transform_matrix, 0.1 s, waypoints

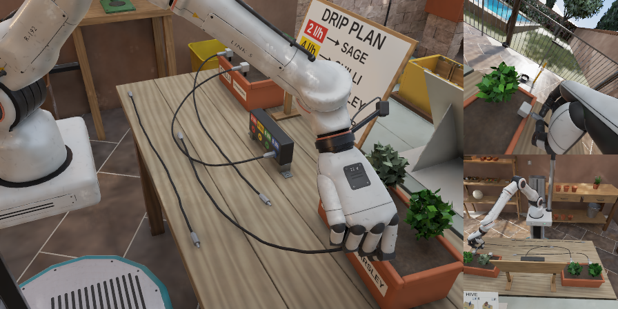R 607 -468 127, 10 -1 -100, -10 -100 0, 0, tips 25 52 154, 26 81 156, 9 64 89, -15 61 79, -31 59 72. Base. Camera 211 -817 683, 31 75 -59, 92 -38 0
matrix: 0.991 -0.098 0.096 0.607 -0.097 -0.995 -0.012 -0.468 0.097 0.003 -0.995 0.127; gripper: 0.000; thumb: 0.025 0.052 0.154; index: 0.026 0.081 0.156; middle: 0.009 0.064 0.089; ring: -0.015 0.061 0.079; little: -0.031 0.059 0.072
base: 0.000 0.000 0.000

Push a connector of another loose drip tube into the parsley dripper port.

matrix: 0.991 -0.097 0.096 0.610 -0.097 -0.995 -0.012 -0.468 0.096 0.003 -0.995 0.127; thumb: 0.028 0.073 0.143; index: 0.030 0.061 0.144; middle: 0.009 0.063 0.090; ring: -0.014 0.060 0.080; little: -0.030 0.059 0.073
base: 0.000 -0.001 0.000
